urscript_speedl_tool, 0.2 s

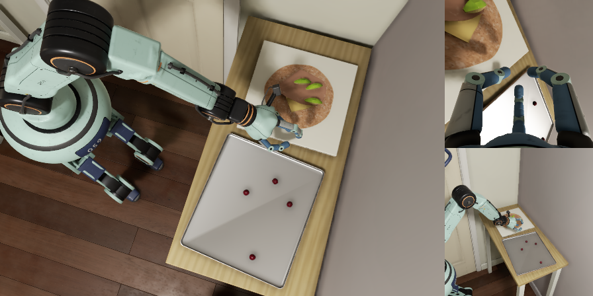R 180 954 283, 78 61 -15, 12 -38 -92, 34, tips 0 -25 147, 22 13 147, -22 13 146. Base. Camera 1036, 0 97 25, 100 0 0

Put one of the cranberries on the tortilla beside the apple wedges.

speedl(in_tool([-0.152, 0.174, 0.008, -0.20, -0.09, 0.20]), a=5)
rq_move(194)
set_thumb([0.000, 0.000, 0.000])
set_index([0.000, 0.000, 0.000])
set_middle([0.000, 0.000, 0.000])
set_base([0.000, 0.000, 0.00])
